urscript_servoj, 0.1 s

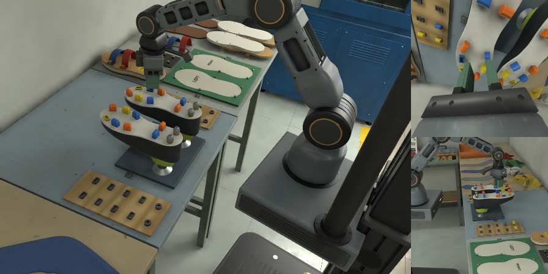R joints -8 33 86 0 61 -34, 567 70 213, 0 0 -100, -67 74 0, 26. Torso joints 546. Base. Camera -41 811 830, 36 -67 -65, -83 -55 10
servoj([-0.1367, 0.5743, 1.5041, 0.0012, 1.0627, -0.6007])
rq_move(184)
set_torso([0.546])
set_base([0.000, 0.000, 0.0000])

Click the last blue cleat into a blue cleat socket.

servoj([-0.0466, 0.5981, 1.4371, 0.0003, 1.1080, -0.9061])
set_base([0.000, 0.000, -0.0003])
